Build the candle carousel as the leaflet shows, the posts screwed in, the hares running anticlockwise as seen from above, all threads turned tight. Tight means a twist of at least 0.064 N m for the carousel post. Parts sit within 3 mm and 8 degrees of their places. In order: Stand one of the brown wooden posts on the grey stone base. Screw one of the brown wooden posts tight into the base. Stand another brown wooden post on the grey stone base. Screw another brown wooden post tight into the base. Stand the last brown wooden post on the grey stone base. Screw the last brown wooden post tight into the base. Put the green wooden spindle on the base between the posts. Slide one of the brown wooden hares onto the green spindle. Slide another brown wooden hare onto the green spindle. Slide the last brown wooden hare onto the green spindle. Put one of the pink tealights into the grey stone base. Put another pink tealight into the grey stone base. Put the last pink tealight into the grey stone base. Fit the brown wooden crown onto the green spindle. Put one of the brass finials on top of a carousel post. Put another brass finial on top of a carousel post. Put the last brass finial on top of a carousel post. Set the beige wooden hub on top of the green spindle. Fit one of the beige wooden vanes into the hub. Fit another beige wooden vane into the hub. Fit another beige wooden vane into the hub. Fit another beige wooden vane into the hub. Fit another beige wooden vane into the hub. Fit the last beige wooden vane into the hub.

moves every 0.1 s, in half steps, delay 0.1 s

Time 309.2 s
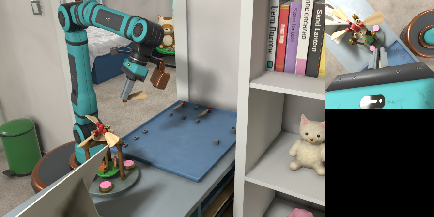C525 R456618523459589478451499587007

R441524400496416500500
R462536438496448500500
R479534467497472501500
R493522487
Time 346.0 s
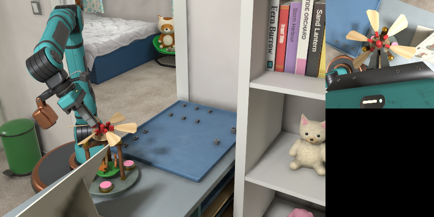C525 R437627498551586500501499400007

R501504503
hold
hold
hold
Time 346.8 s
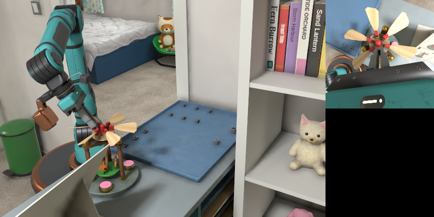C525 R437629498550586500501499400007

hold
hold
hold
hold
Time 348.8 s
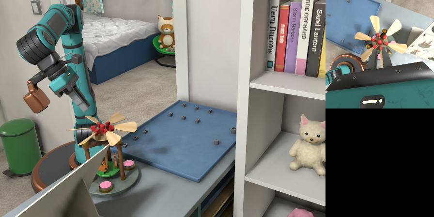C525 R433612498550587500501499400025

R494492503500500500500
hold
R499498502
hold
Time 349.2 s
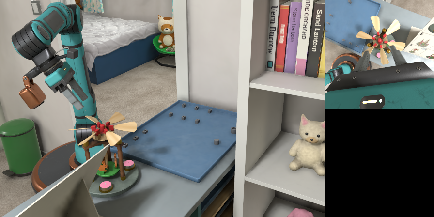C525 R431609498550586500501500400060

hold
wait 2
R505506503
R514520503500498500460
R526548502502498501460
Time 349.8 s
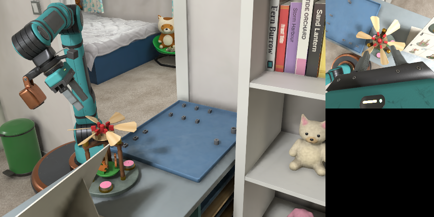C525 R431609498550586500501500400060

R535570502502496501460
R530572502502498501476
R521558502502498501500
R510532503
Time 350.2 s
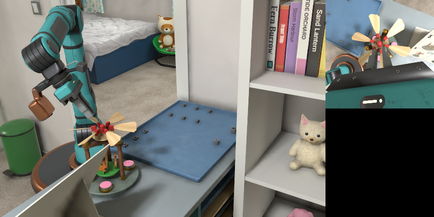C525 R437621498550587502502501400015

hold
hold
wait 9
R498502504
R498508504
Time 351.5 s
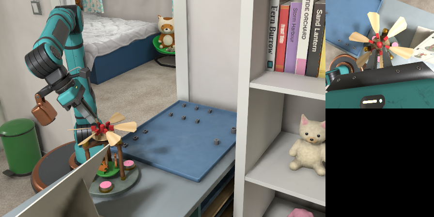C525 R438624498550587503503501400015

R498514504
R500520504
R500522504
R501522503497502501500
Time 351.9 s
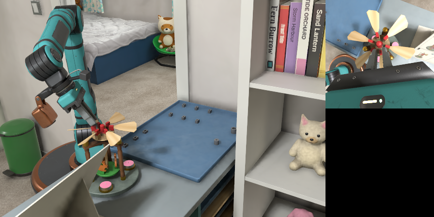C525 R437626498550587503503502400015

R499516502
R499510502
R498504504500500500500
hold
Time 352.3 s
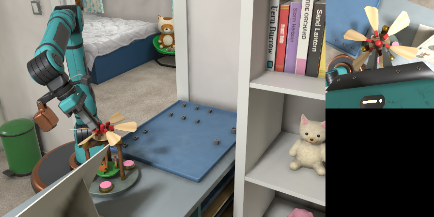C525 R438630498550587501502501400015

R499498502500500500485
hold
hold
hold
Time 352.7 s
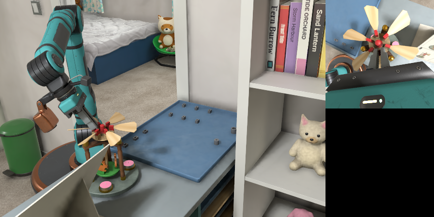C525 R437630498550587502502501400008

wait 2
R498498504
R498500504499500497500
R497500505
R497500505497500496500
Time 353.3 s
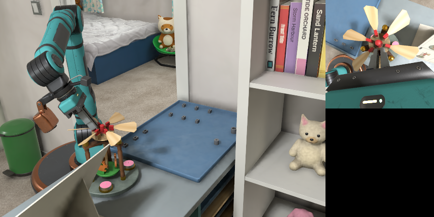C525 R437630498550587502502501400007

R497500505
hold
R498500504499500497500
hold
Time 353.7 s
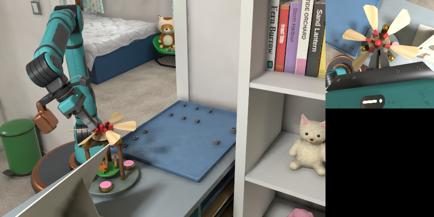C525 R437631498551586501502500400007

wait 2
R498498504
R498500504
hold
R500500504500500500510
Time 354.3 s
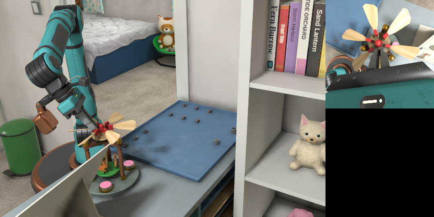C525 R437631499552585501502500400007

R500500504500500500506
hold
hold
R499494502
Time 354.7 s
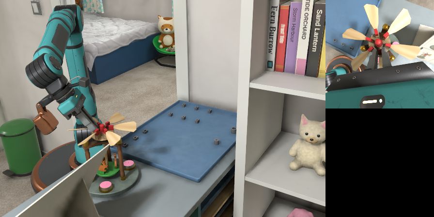C525 R437631499552585501502500400013

R499490502
R499480502
R496464503
R494444503
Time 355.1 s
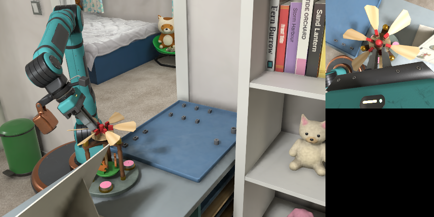C525 R437630499552585501502500400013

R485422503
R476406503
R470408502
R470422502500500500540
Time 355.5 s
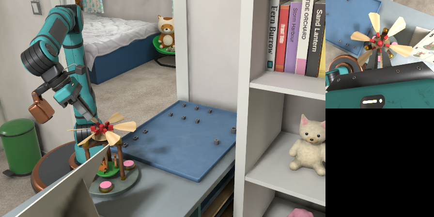C525 R435620499552586501502500400013

R478450502500500500540
R487474503500500500533
R495492502
hold
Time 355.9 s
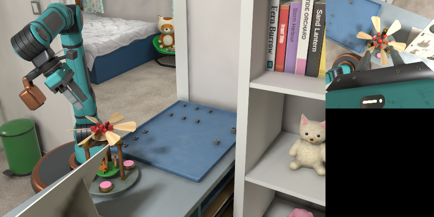C525 R431610499552586501502500400056

hold
hold
hold
hold
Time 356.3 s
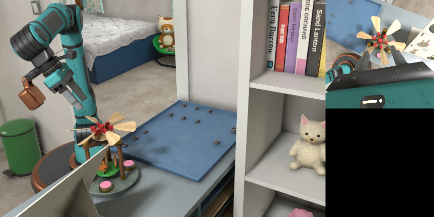C525 R431610499552586501502500400060

hold
hold
hold
hold
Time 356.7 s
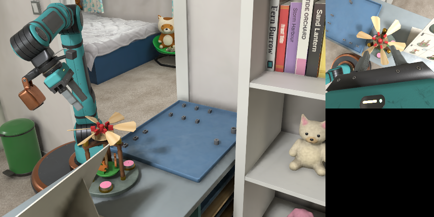C525 R431610499552586501502500400060

done
